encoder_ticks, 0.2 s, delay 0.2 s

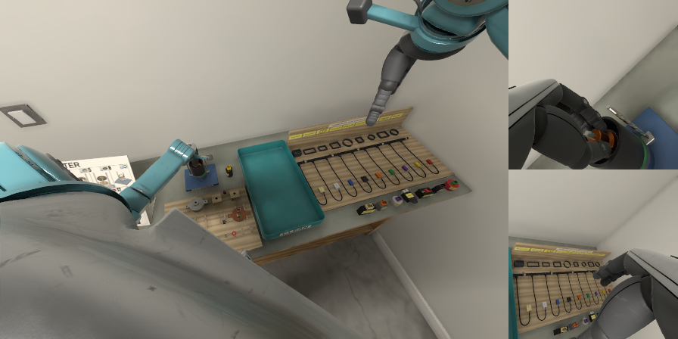R joints 90 5 -63 95 51 -112 73, 458 22 577, 0 0 -100, 100 0 0, 96, tips 15 -12 123, 21 106 124, 4 106 125. L joints -1 30 9 78 1 -51 46, 391 551 124, 3 6 -100, -66 -75 -6, 10, tips 15 -33 124, 24 -58 125, 6 -59 125. Torso joints 592. Base. Camera 76 41 782, 51 33 -79, 55 -84 0
3069,2102,1336,3123,2632,779,2876,96,15,-12,123,21,106,124,4,106,125,2031,2385,2153,2941,2057,1463,2575,10,15,-33,124,24,-58,125,6,-59,125,592,0,0,2048

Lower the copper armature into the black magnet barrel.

3069,2102,1336,3123,2632,779,2876,96,15,-12,123,21,106,124,4,106,125,2031,2385,2154,2942,2057,1462,2574,13,15,-32,124,24,-59,125,6,-61,125,592,0,0,2048
